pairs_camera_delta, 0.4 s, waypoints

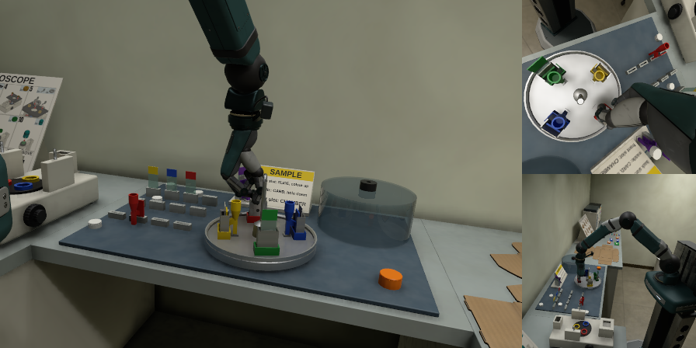R 1 42 738, 57 76 31, -82 57 13, 0, tips 38 58 112, 20 42 63, 5 44 116. Base. Camera 313, 7 -96 -26

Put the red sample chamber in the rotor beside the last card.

position x=+3 y=-53 z=-13 thumb thumb_x=+0 thumb_y=+0 thumb_z=+0 index index_x=+1 index_y=+0 index_z=+0 middle middle_x=+0 middle_y=+0 middle_z=+0 | base forward=+0 left=+0 turn_left=+0.0
